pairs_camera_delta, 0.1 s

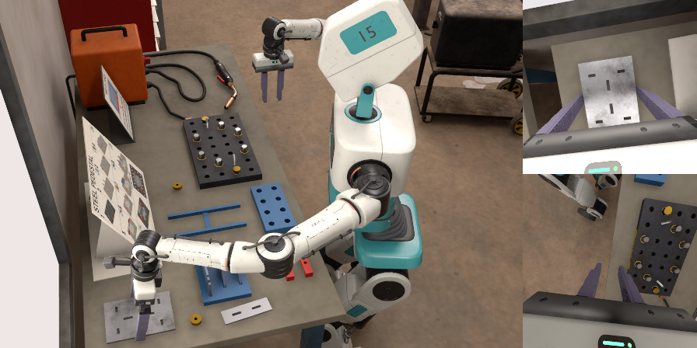R 36 -265 2001, -1 75 66, -97 15 -20, 40. L -324 367 1527, -22 76 61, -25 -64 72, 128. Base. Camera 1308, 2 -75 -66

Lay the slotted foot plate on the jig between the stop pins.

R: position x=+0 y=+0 z=+0 | L: position x=+0 y=+0 z=+0 | base forward=+0 left=+0 turn_left=+0.0
